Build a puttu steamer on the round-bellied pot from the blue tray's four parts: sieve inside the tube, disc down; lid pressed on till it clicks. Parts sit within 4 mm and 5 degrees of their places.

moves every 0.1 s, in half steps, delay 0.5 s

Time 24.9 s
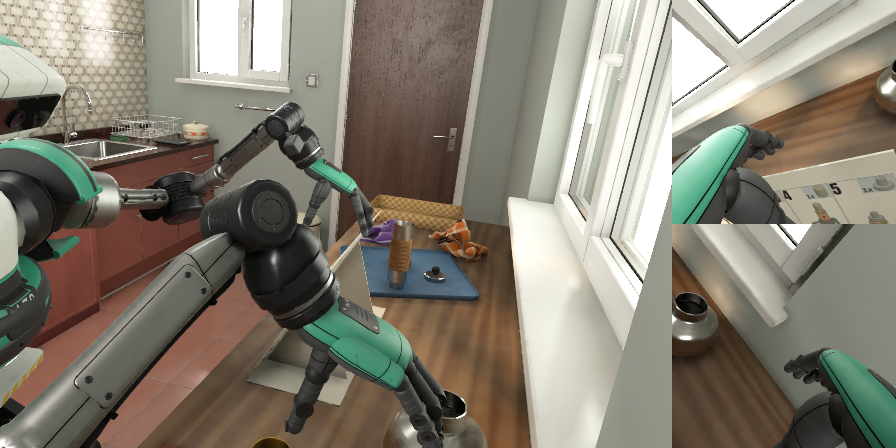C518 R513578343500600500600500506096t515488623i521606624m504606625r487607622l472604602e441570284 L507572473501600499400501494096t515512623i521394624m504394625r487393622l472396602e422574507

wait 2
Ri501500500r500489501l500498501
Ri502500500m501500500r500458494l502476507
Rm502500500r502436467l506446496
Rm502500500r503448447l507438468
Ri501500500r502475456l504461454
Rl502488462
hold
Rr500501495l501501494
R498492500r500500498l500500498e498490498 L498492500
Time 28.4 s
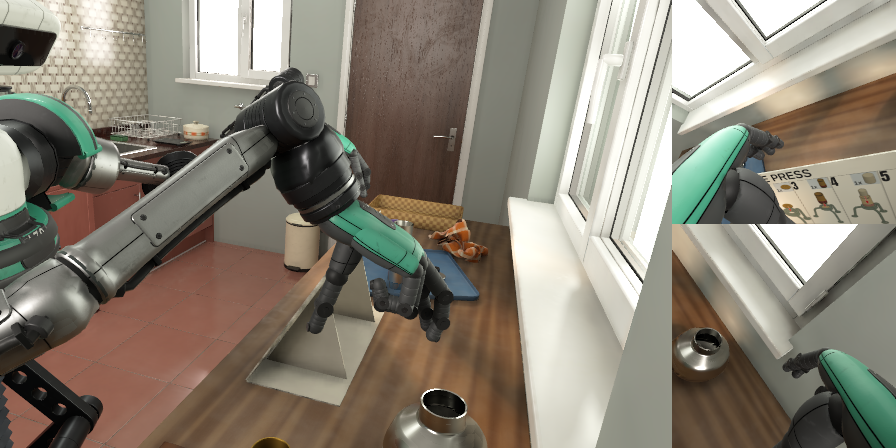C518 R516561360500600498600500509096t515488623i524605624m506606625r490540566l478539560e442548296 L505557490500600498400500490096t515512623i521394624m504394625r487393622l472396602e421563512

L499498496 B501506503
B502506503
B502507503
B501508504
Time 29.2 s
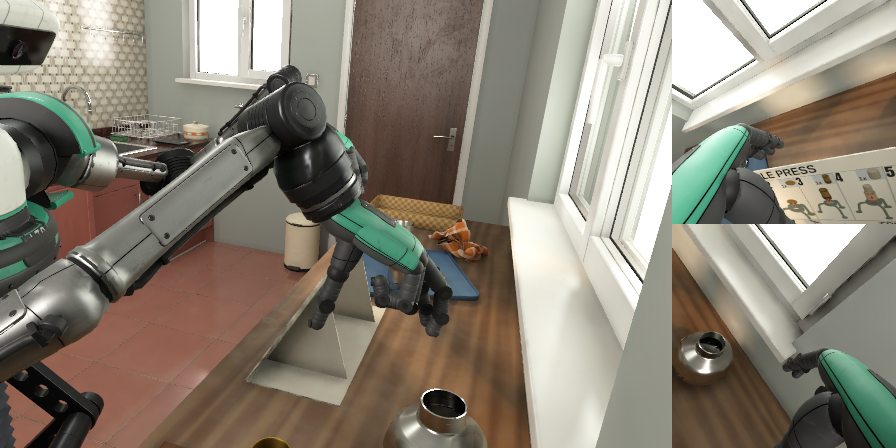C518 R516561362500600500599500510096t515488623i524605624m506606625r490540566l478539560e444548300 L504556492501600499401500489096t515512623i521394624m504394625r487393622l472396602e420563515

B502510506
B502510506
B502511506
B503511506
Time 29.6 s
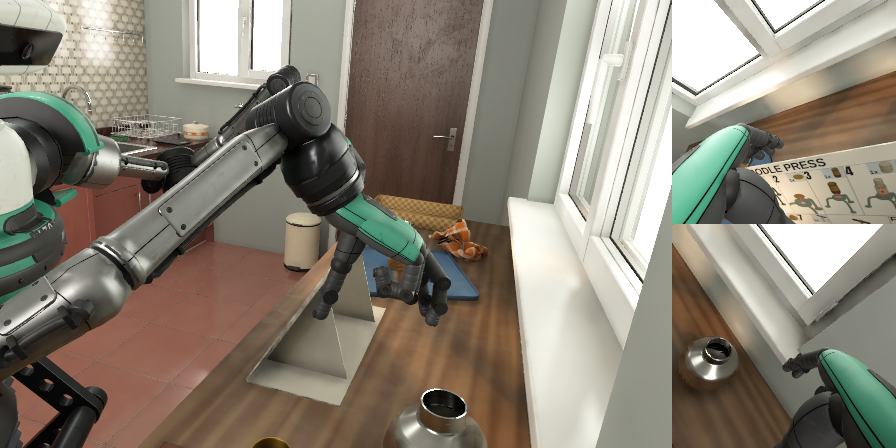C518 R517561369500600499599500512096t515488623i524605624m506606625r490540566l478539560e446548306 L503556498501600499401500487096t515512623i521394624m504394625r487393622l472396602e419563521

B502510505
B502510505
B502510506
B502510506
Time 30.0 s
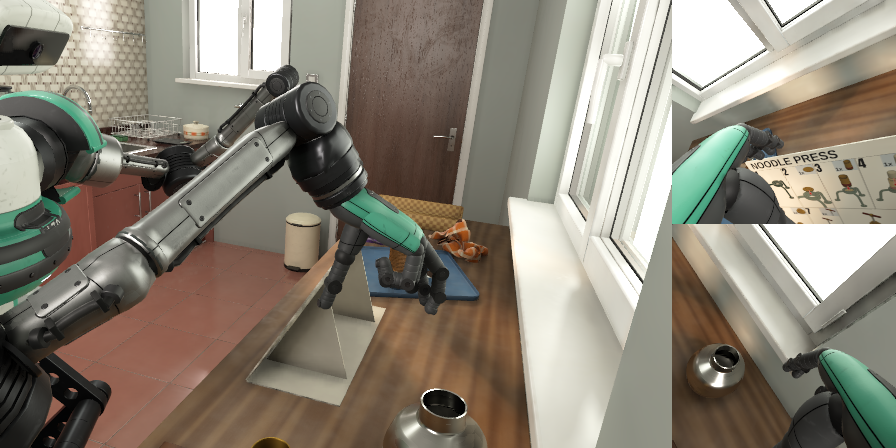C518 R518561375500600499599500513096t515488623i524605624m506606625r490540566l478539560e448548310 L502556504500600499401500486096t515512623i521394624m504394625r487393622l472396602e417563525

B502510505
B502510505
B502509505
B502508504
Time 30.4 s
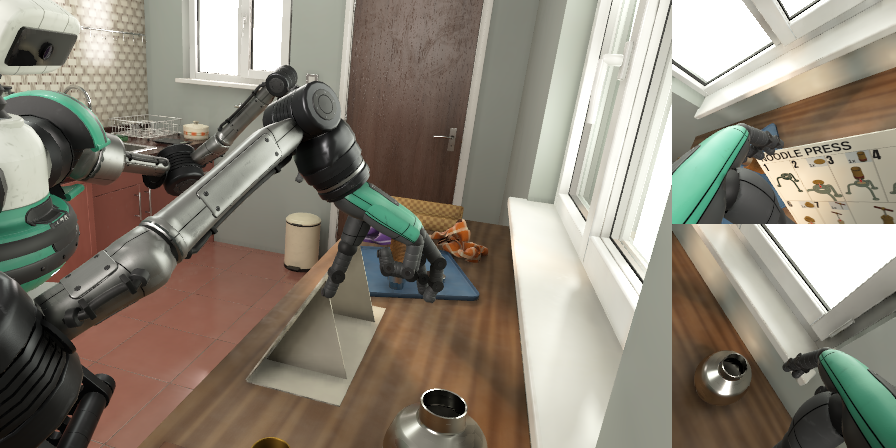C518 R519561382500600499599500515096t515488623i524605624m506606625r490540566l478539560e449548316 L501556511500600499401500484096t515512623i521394624m504394625r487393622l472396602e416563530

B502507504
B501506504
B501506503
B501506502
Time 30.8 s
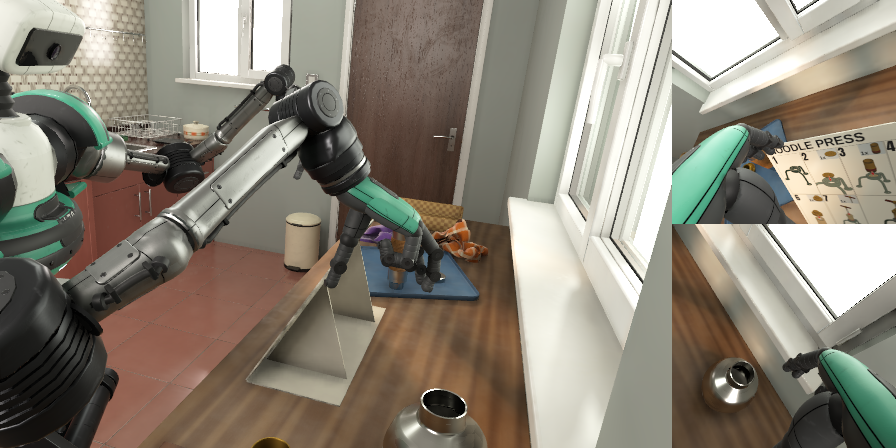C518 R520561389500600499599500517096t515488623i524605624m506606625r490540566l478539560e451548322 L499556517501600499402500483096t515512623i521394624m504394625r487393622l472396602e414563535

B501505502
B501503502
B501502502
hold
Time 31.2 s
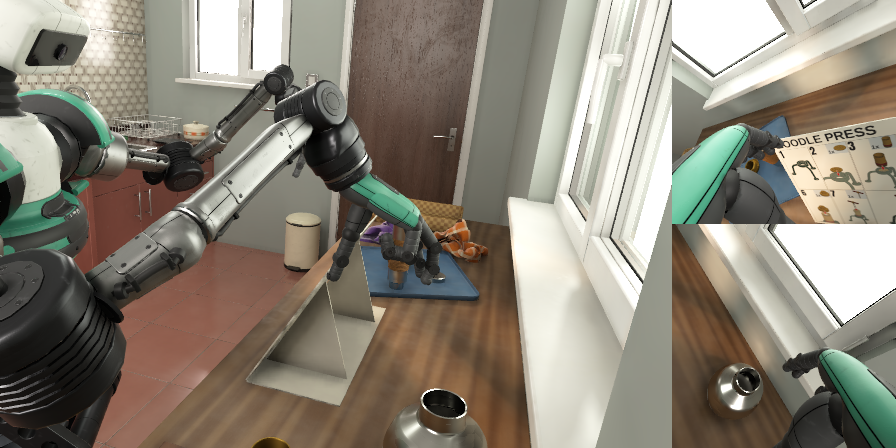C518 R521561394500600499598500518096t515488623i524605624m506606625r490540566l478539560e453548326 L498556522500600499402500481096t515512623i521394624m504394625r487393622l472396602e413563539

B500501500
hold
hold
hold
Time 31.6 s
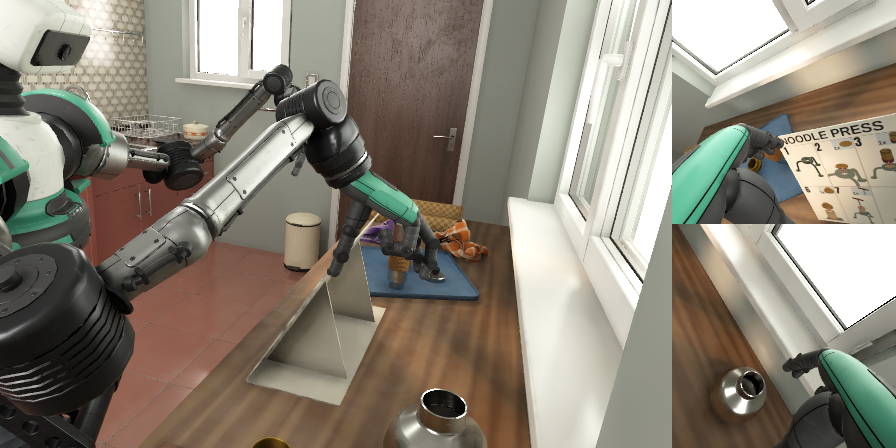C518 R521561397500600499598500519096t515488623i524605624m506606625r490540566l478539560e454548329 L498556525501600499402500481096t515512623i521394624m504394625r487393622l472396602e412563542

hold
hold
hold
hold
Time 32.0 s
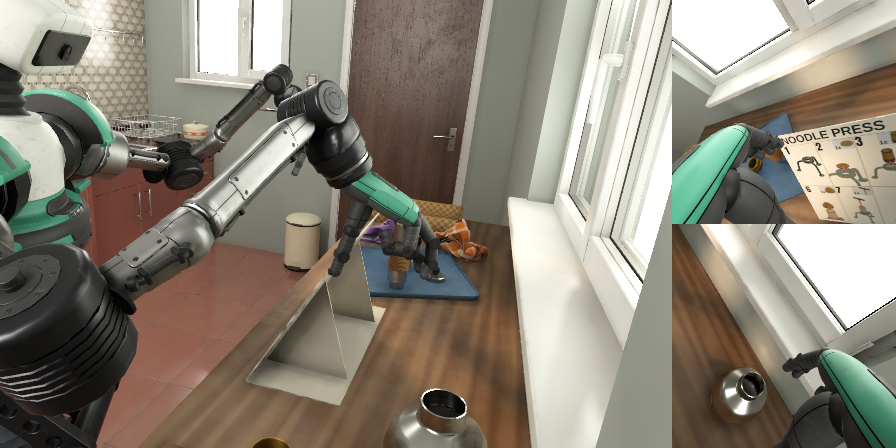C518 R521561397500600499598500519096t515488623i524605624m506606625r490540566l478539560e454548329 L497556525501600499402500481096t515512623i521394624m504394625r487393622l472396602e412563542

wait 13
B499503502
B497511506
B495521511
B493530516
B491537520
B489542523
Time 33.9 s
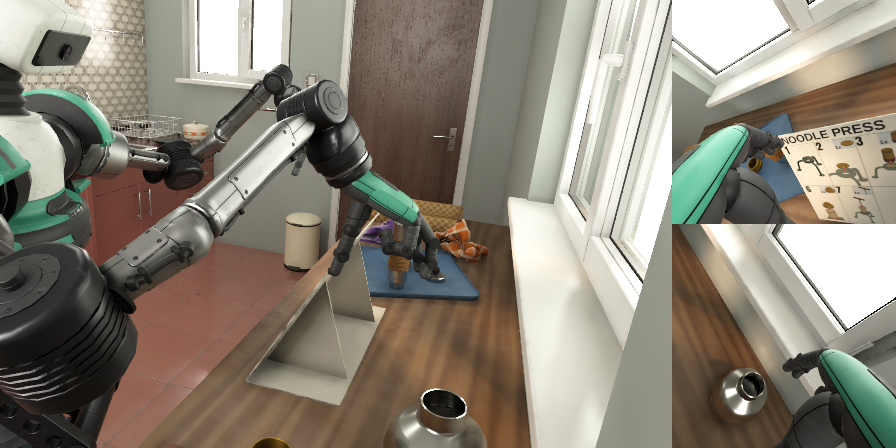C518 R521561398500600499598500519096t515488623i524605624m506606625r490540566l478539560e454548329 L497556526501600499402500481096t515512623i521394624m504394625r487393622l472396602e412563542

B488546526
B487547526
B487546525
B489543524
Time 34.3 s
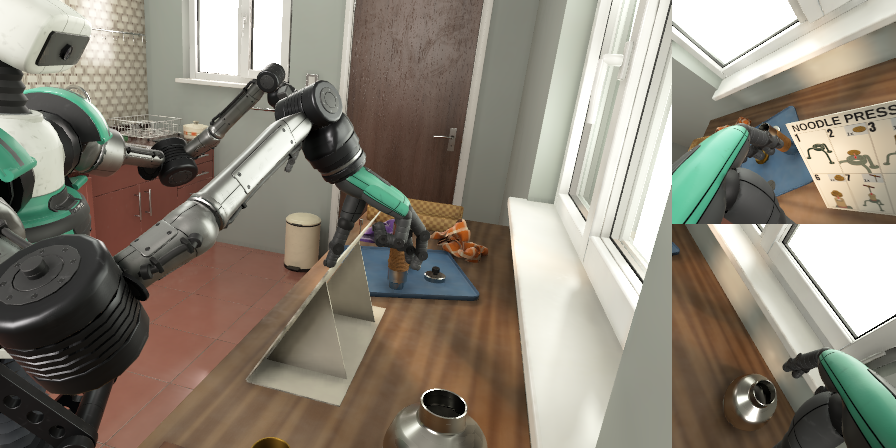C518 R518562409500600500598500522096t515488623i524605624m506606625r490540566l478539560e453548339 L491556536500600500403500478096t515512623i521394624m504394625r487393622l472396602e405563551

B491538521
B492530517
B494521512
B497512507
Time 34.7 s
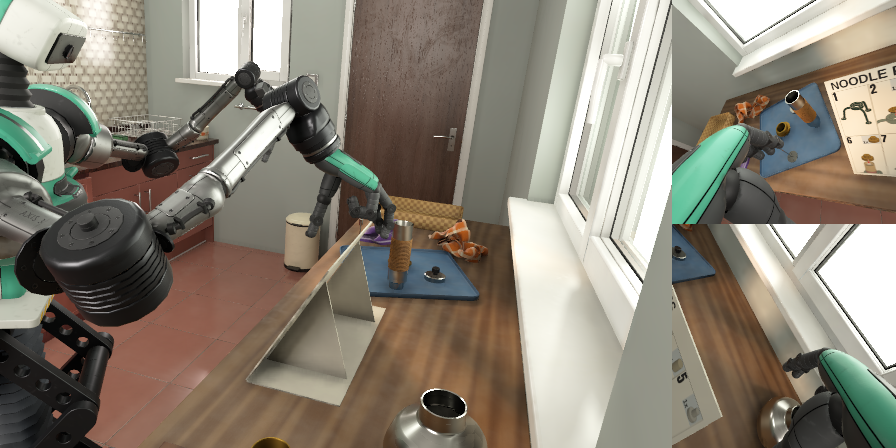C518 R509561442500600499595500530096t515488623i524605624m506606625r490540566l478539560e449548369 L471556566501600499405500469096t515512623i521394624m504394625r487393622l472396602e381563575

B500505503
B504503503
B509505506
B513508511
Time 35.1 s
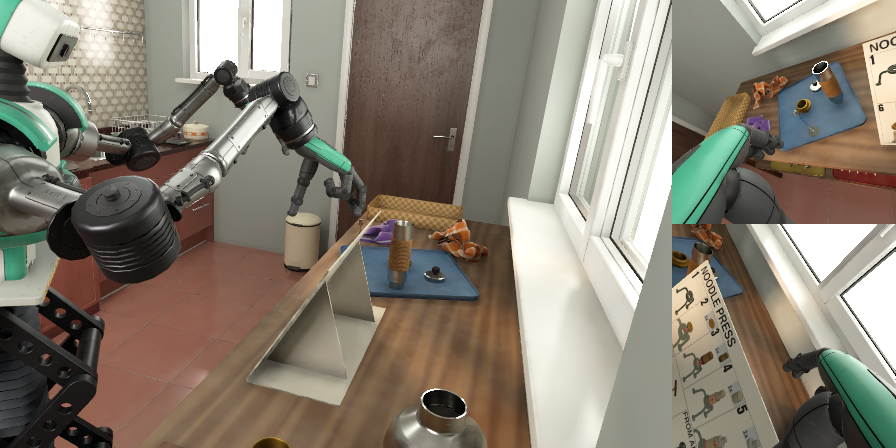C518 R501561462500600499594500535096t515488623i524605624m506606625r490540566l478539560e447548382 L456556585501600499407500464096t515512623i521394624m504394625r487393622l472396602e370563585

B517512515
B521515518
B525517520
B529519524
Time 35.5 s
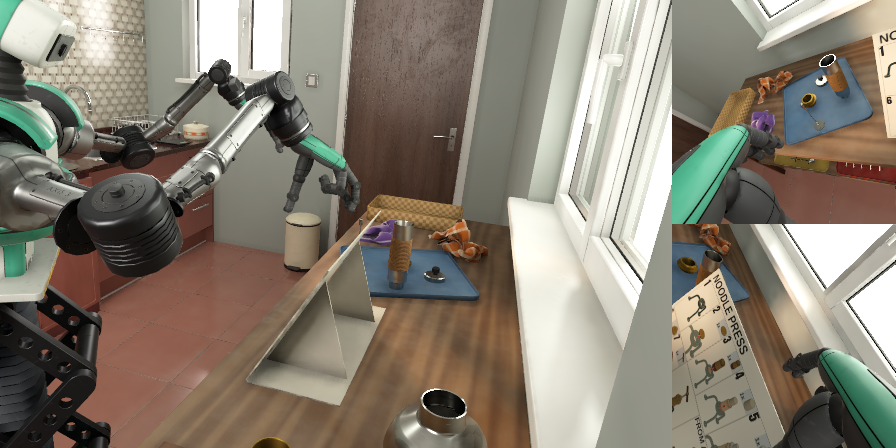C518 R500561466500600500593500536096t515488623i524605624m506606625r490540566l478539560e447548387 L453556588501600499407501463096t515512623i521394624m504394625r487393622l472396602e367563589

B532522527
B534524529
B536526530
B538527532
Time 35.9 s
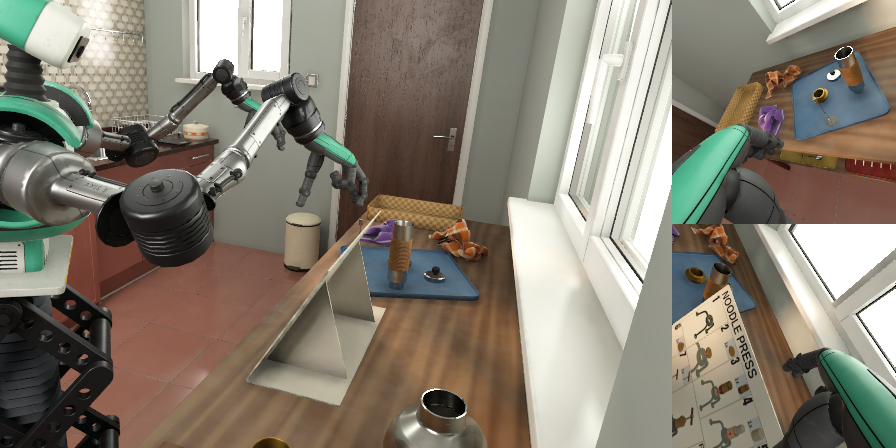C518 R505561483500600500591500541096t515488623i524605624m506606625r490540566l478539560e458548403 L453556602501600499409501458096t515512623i521394624m504394625r487393622l472396602e366563600

B539528533
B540528534
B540528534
B540528534
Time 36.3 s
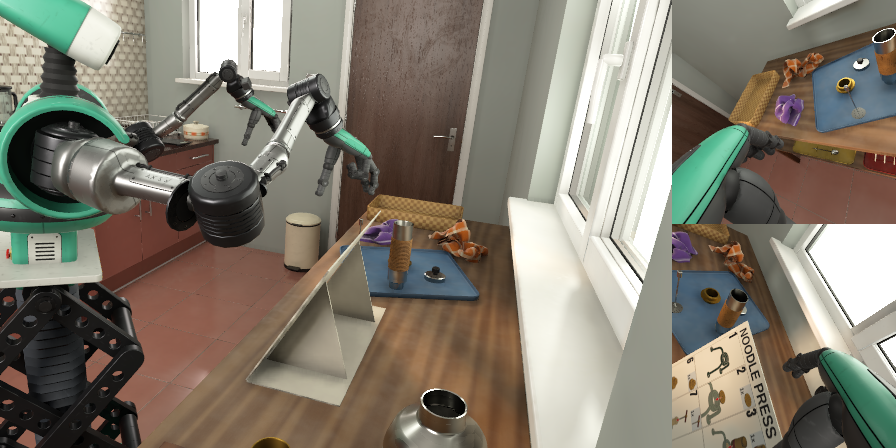C518 R512561506500600500588500547096t515488623i524605624m506606625r490540566l478539560e469548420 L452556621501600500412500452096t515512623i521394624m504394625r487393622l472396602e365563611

B539528533
B538527532
B536526531
B534524529
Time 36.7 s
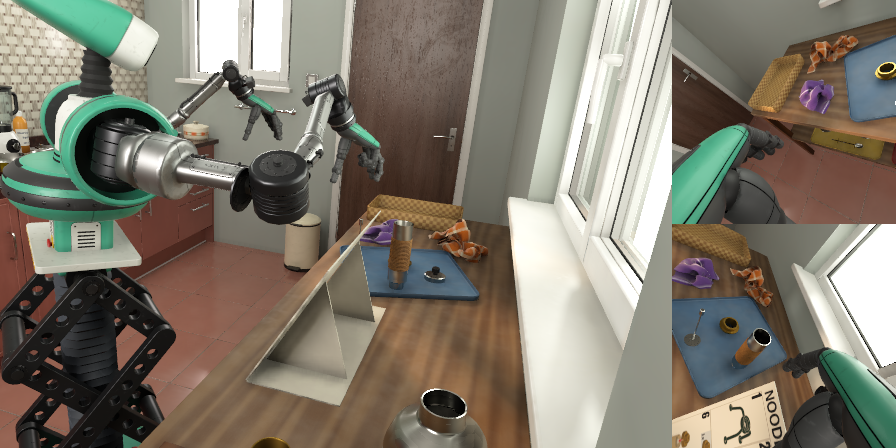C518 R519561539500600500583500556096t515488623i524605624m506606625r490540566l478539560e484548450 L447556648501600500418500443096t515512623i521394624m504394625r487393622l472396602e362563629

B531522526
B528520524
B525517521
B521514518
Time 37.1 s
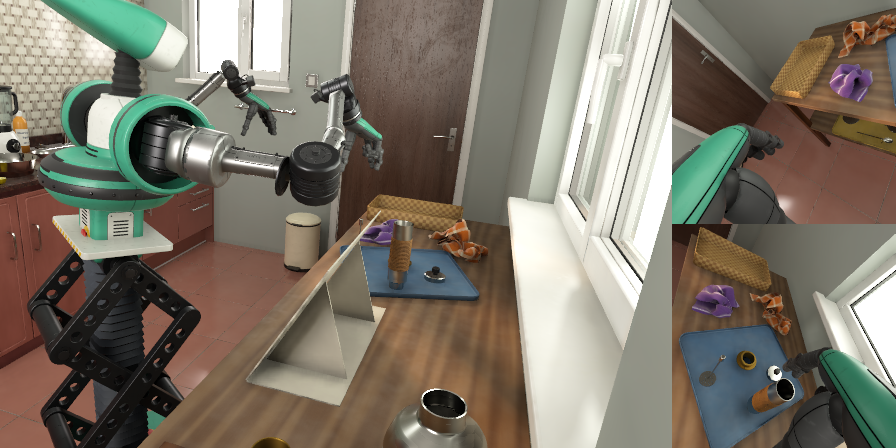C518 R522561577500600499576500565096t515488623i524605624m506606625r490540566l478539560e499548488 L438556677501600499424500435096t515512623i521394624m504394625r487393622l472396602e355563651

B517512514
B513509510
B509505507
hold
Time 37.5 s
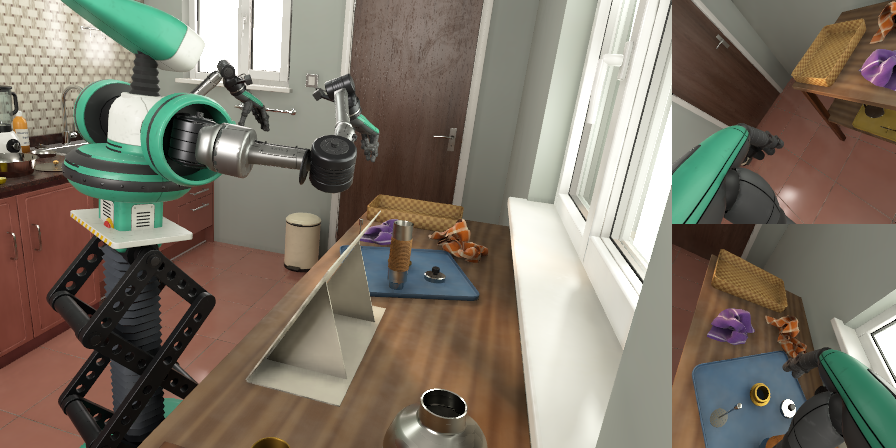C518 R522561601500600499571500570096t515488623i524605624m506606625r490540566l478539560e504548506 L431556695501600499429500429096t515512623i521394624m504394625r487393622l472396602e351563660

hold
hold
hold
hold
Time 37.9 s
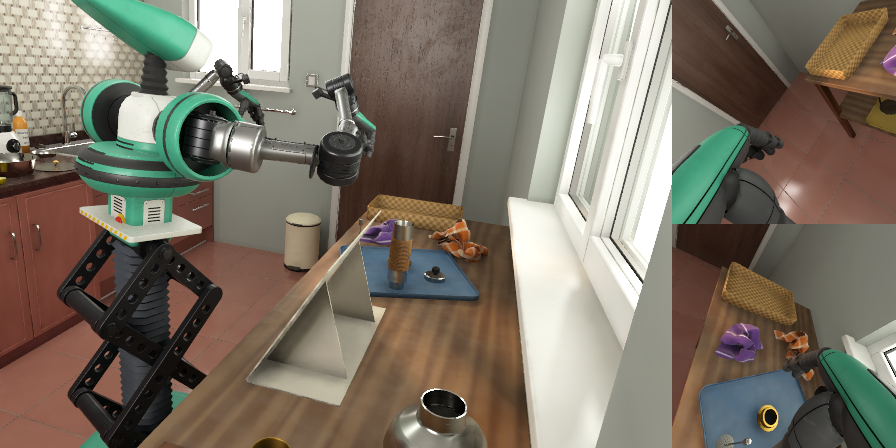C518 R521561616500600499568500573096t515488623i524605624m506606625r490540566l478539560e507548521 L426556706501600499432500426096t515512623i521394624m504394625r487393622l472396602e348563668

hold
hold
hold
R505518491t500502500i500496501m500498500
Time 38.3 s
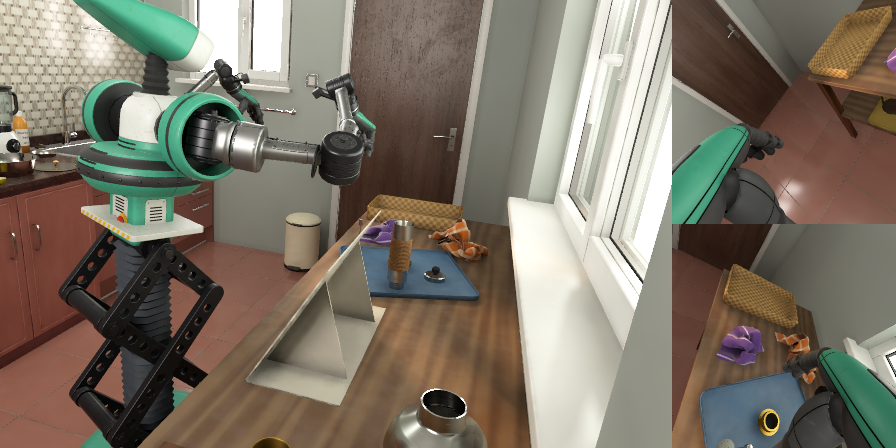C518 R521561617500600500568500574096t515488623i524605624m506606625r490540566l478539560e508548522 L426556706501600500433500426096t515512623i521394624m504394625r487393622l472396602e347563669

R510540484t500507501i500490501m500493500
R515562478t500511501i500486501m500488500
R520576473t500515501i500488500m500488500
R522586469t500512500i500489500m500488500
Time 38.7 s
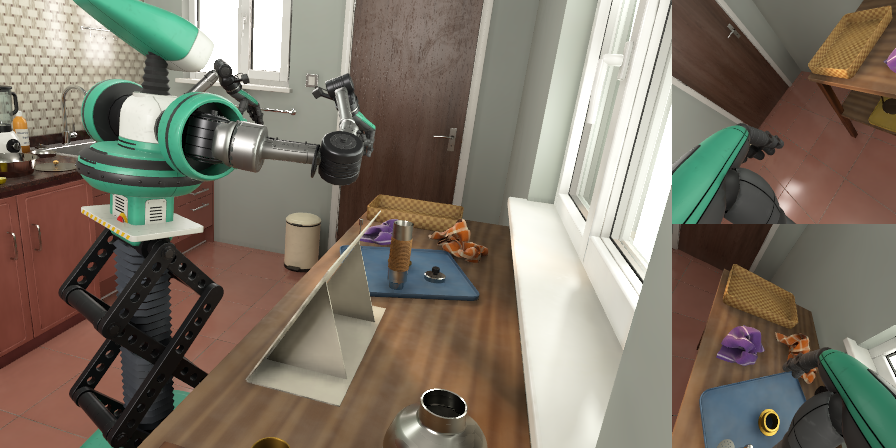C518 R521561618500600499568500574096t515488623i524605624m506606625r490540566l478539560e508548522 L426556707501600500433500426096t515512623i521394624m504394625r487393622l472396602e347563669

R522588469t500512500i500489500m500488500
R520584471502500502500t500512500i500489500m500488500
R517576475t500513500i500489500m500488500
R512560482t500511500i500488500m500488500
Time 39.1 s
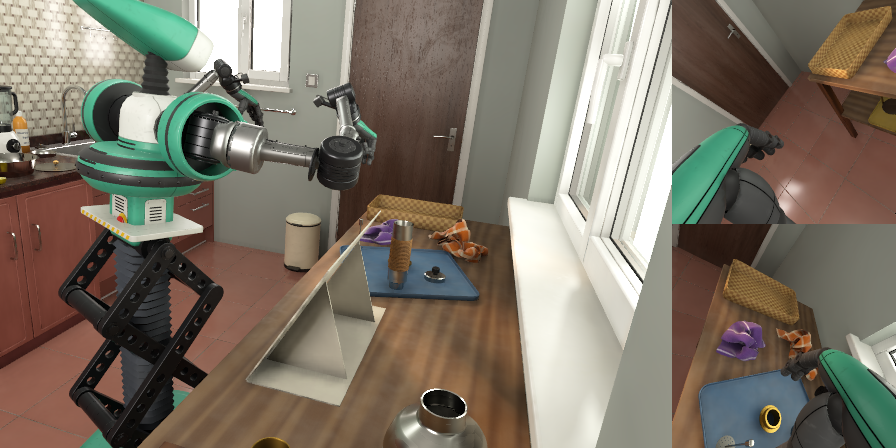C518 R523571614500600499568500574084t515497624i524593626m506597625r490540566l478539560e507552514 L426556707501600500433500426096t515512623i521394624m504394625r487393622l472396602e347563669

R507542491t500510500i500488500m500488500
R503522495t500509500i500494500m500489500
Rt500508500i500495500m500495500
Rt500503500i500498500m500496500
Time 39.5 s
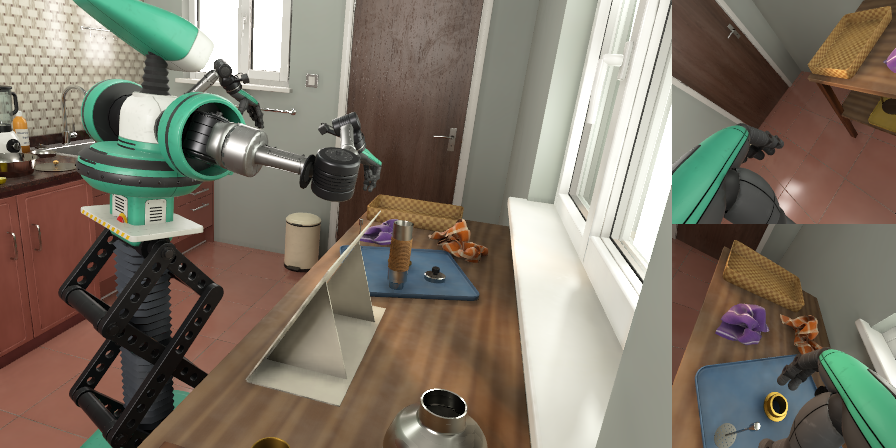C518 R527588608500600500568500574058t515510624i524581626m506584625r490540566l478539560e505555506 L426556706501600500433500426096t515512623i521394624m504394625r487393622l472396602e347563669

Rt500499500m500499500
Rt500505499i500496499m500496499r500500499l501500499
Rt500502500i500500499m500499500r501500500l501500500
Rr500500501
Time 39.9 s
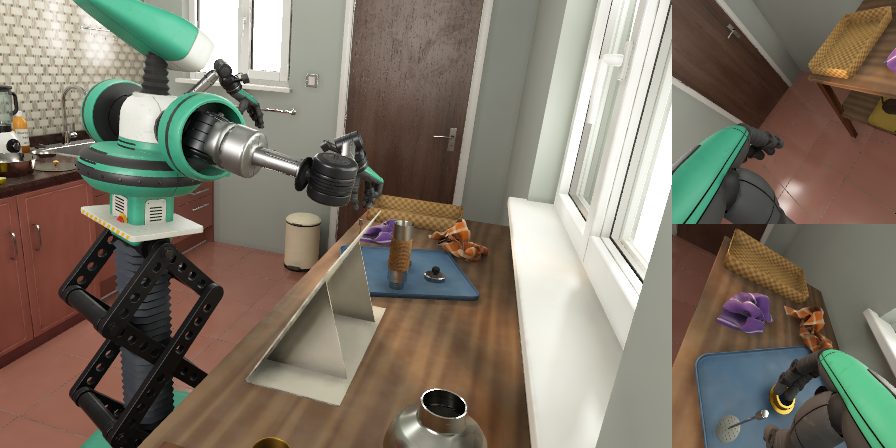C518 R529598605500600500568500574029t515524624i524568626m506568625r490540566l478539560e503556503 L426556706501600500433500426096t515512623i521394624m504394625r487393622l472396602e347563669

Ri500502500r500500501
Ri500501501
hold
hold
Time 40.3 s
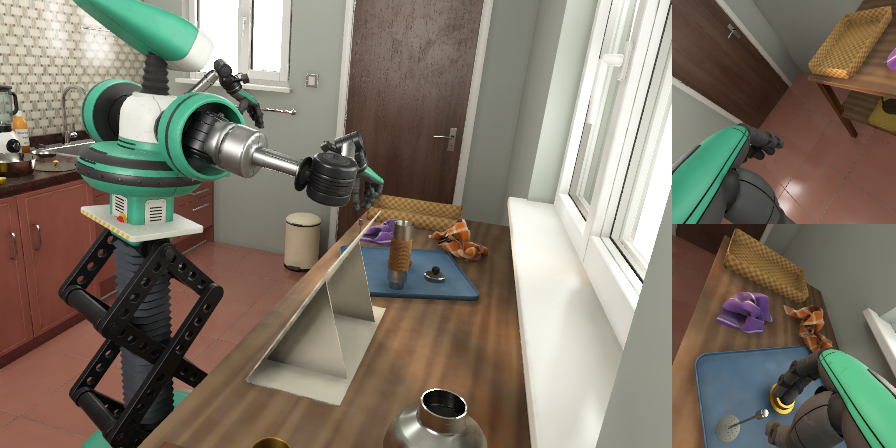C518 R529598605500600500568500574022t515528624i524564625m506565625r490540566l479539559e503556503 L426556706501600500433500426096t515512623i521394624m504394625r487393622l472396602e347563669

hold
R500512502
R501526504
R501538504
R500542502
R500536500
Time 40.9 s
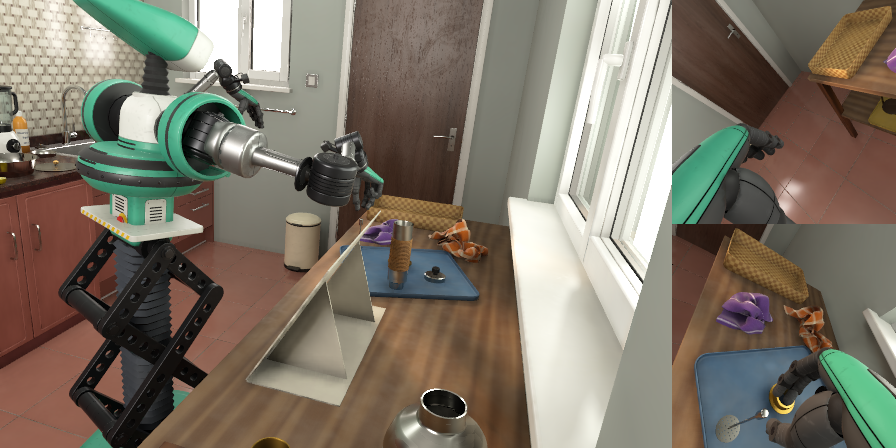C518 R529598606500600500568500574023t515528624i524566626m506565625r490540566l479539560e503556503 L426556706501600500433500426096t515512623i521394624m504394625r487393622l472396602e347563669

R498526498
R500514500
R500502500
hold
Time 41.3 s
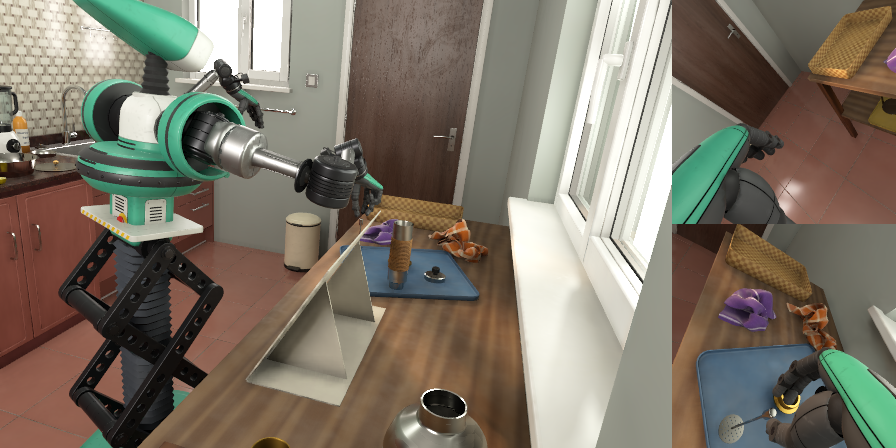C518 R529604606500600500568500574023t515528624i524566626m506565625r490540566l479539560e503558503 L426556706501600500433500426096t515512623i521394624m504394625r487393622l472396602e347563669

hold
Rt500503500i500496500m500497500
Rt500505500i500494500m500495500
R500500500t500505500i500494500m500495500
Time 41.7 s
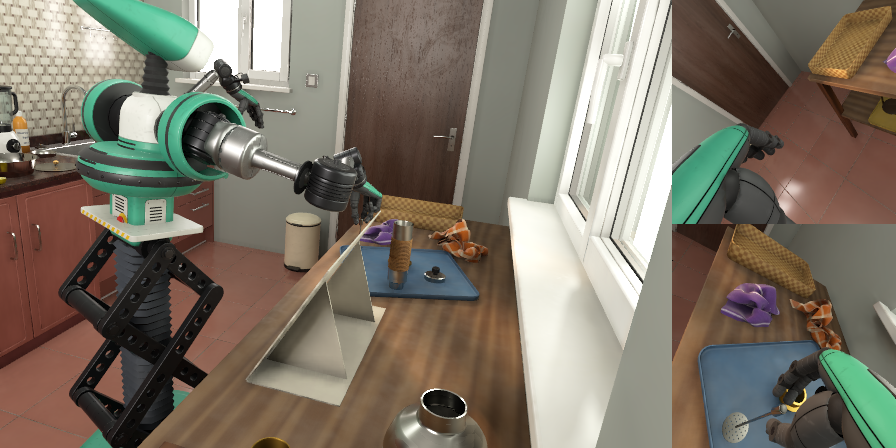C518 R529609606500600500568500574023t515528624i524566626m506565625r490540566l479539560e503559503 L426556706501600500433500426096t515512623i521394624m504394625r487393622l472396602e347563669

Rt500505500i500494500m500495500
Rt500505500i500494500m500495500
Rt500505500i500494500m500495500
Rt500505500i500493500m500495500
Rt500503499i500498499m500498499
Rt500506498i499497498m500497498r500500497l500500498
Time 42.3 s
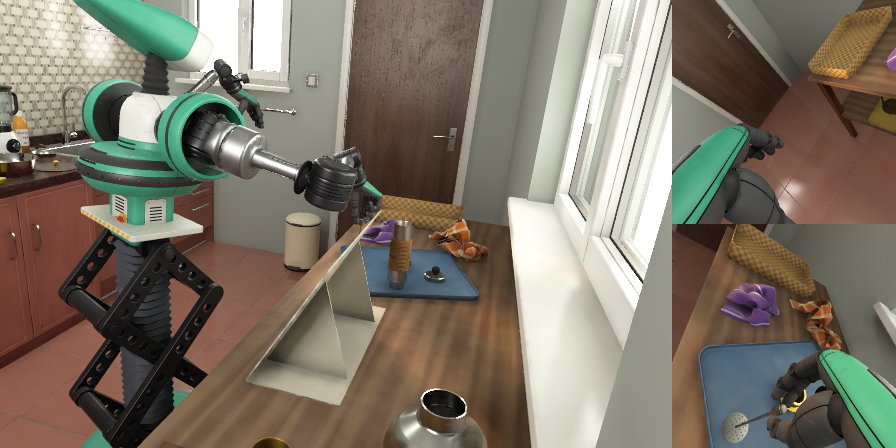C518 R529609606500600500568500574014t515532625i524561626m506561625r490540566l479539560e503559503 L426556706501600500433500426096t515512623i521394624m504394625r487393622l472396602e347563669

Rt500507497i499499498l500500497
R500496500t500507498i499498499m500495498r500500497
R500480498r500500497l500500497
R498462498500502498500r500500497
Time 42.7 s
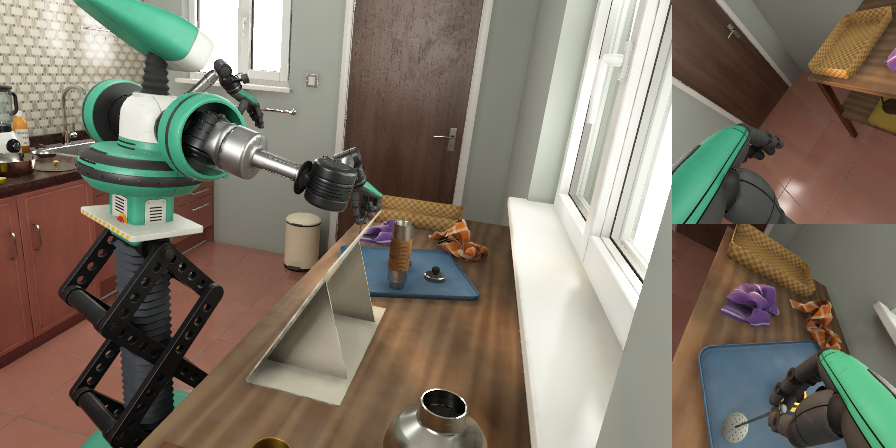C518 R529609606500600500568500574005t515536625i524554626m506557626r490540566l479539560e503559503 L426556706501600500433500426096t515512623i521394624m504394625r487393622l472396602e347563669

R499442496502504498500l500501498
R501426492504506497500
R502406484503508495500r500501499
R503396477503512495500
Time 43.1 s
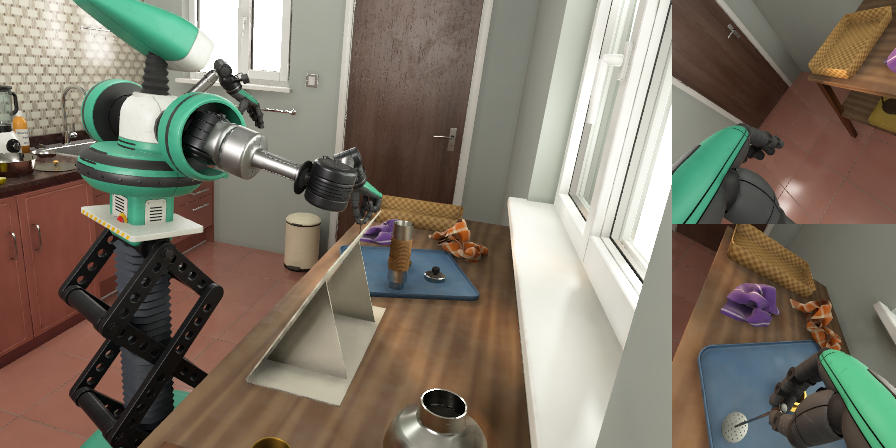C518 R529609606500600500568500574004t515537624i524554625m506557626r490540564l479539557e503559503 L426556706501600500433500426096t515512623i521394624m504394625r487393622l472396602e347563669

R508392469505514495500
R513394462507514493500t500508498m500494498r500501499l500500499
R522398454505514493500i500497499r500501498l500501499
R527402448505516493500m500493497l500501498
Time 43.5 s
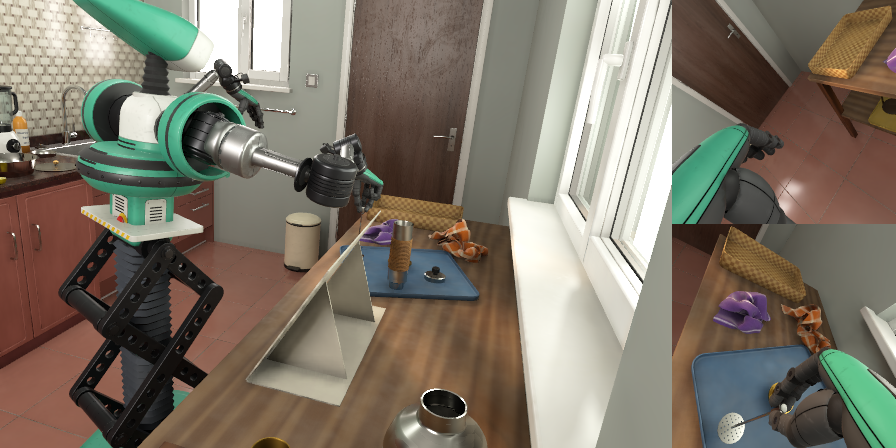C518 R529595605502600502570497571004t515537625i523553625m506557626r490540561l479540555e503555502 L426556706501600500433500426096t515512623i521394624m504394625r487393622l472396602e347563669

R536412438505516493500
R543424431505514491500t500506498i500498500m499494497
R552444426505514493500l501500501
R558464425503512493500r499500501
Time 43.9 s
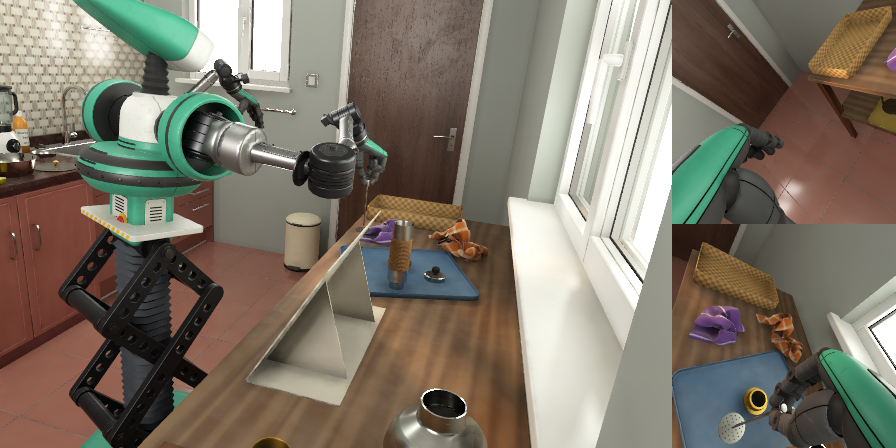C518 R531574599506600506576491564003t515537625i523554625m506557626r490541560l478540554e503550498 L426556706501600500433500426096t515512623i521394624m504394625r487393622l472396602e347563669

R554494436503510495500
R542520454501508496500
R525530474
R508526489502502498500l500499500
